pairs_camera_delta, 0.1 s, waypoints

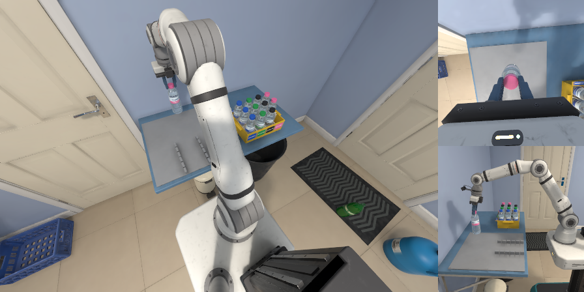R -241 -304 730, -10 44 89, 89 -36 28, 30. Base. Camera 692, 0 -60 -80

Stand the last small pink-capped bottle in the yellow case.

position x=+57 y=-7 z=-12 rotation rx=+0.0 ry=+0.1 rz=+0.0 grip=-12 | base forward=+0 left=+0 turn_left=+0.0
